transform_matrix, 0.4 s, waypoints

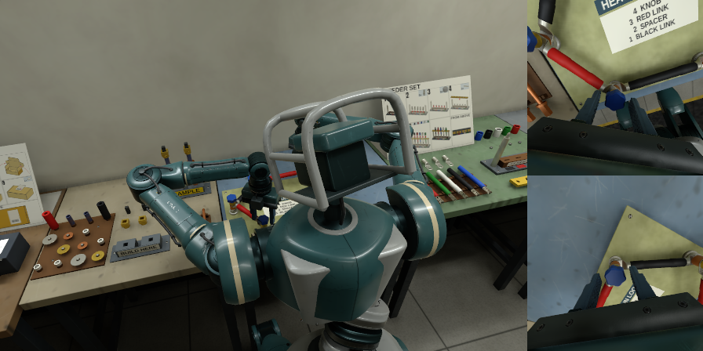R 533 -117 91, 0 0 -100, -79 -61 0, 50. L 306 96 92, 0 0 -100, -56 -83 0, 50. Base. Camera -394 220 822, 77 -15 -62, -23 -97 -6
right matrix: 0.610 -0.792 0.002 0.533 -0.792 -0.610 0.000 -0.117 0.001 -0.002 -1.000 0.091; gripper: 0.050
left matrix: 0.827 -0.562 0.001 0.306 -0.562 -0.827 -0.003 0.096 0.003 0.002 -1.000 0.092; gripper: 0.050
base: 0.000 0.000 0.000

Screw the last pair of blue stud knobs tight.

right matrix: 0.709 -0.705 0.001 0.506 -0.705 -0.709 0.001 -0.144 0.000 -0.001 -1.000 0.143
left matrix: 0.929 -0.369 0.002 0.312 -0.369 -0.929 0.001 0.139 0.001 -0.002 -1.000 0.148
